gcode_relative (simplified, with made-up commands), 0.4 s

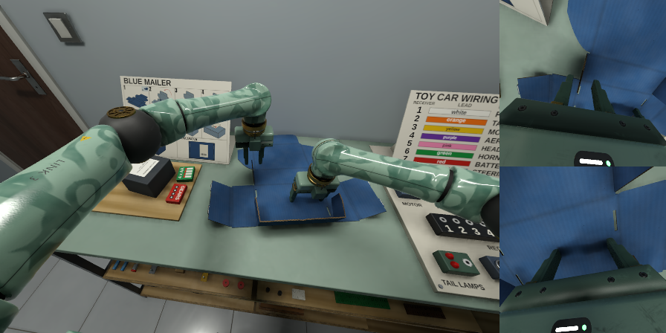R 539 -123 817, 13 4 -99, 19 -98 -2, 87. L 613 63 891, -1 0 -100, 20 -98 0, 35. Base. Head 8 46. Camera 168 11 1319, 69 10 -72, 14 -99 0

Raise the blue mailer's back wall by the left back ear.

T1 G91 G1 X0.1 Y-0.1 Z-6.6
T2 G91 G1 X2.9 Y0.8 Z-28.5 A-0.2 B0.1 C0.0 S35.3
